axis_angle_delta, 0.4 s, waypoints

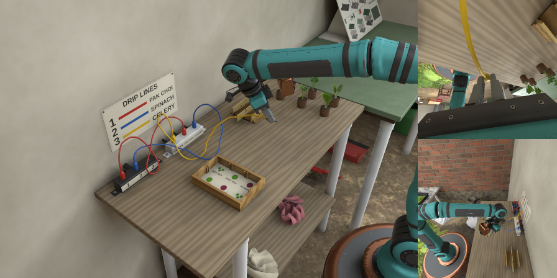R 564 178 135, -27 -41 -87, 83 -55 0, 14. Camera -143 924 863, 64 -45 -63, -60 -80 -4

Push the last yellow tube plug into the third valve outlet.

position: 3.0 12.8 2.3; rotation: 0.82 -0.56 -0.05 29.2; gripper: 0.0
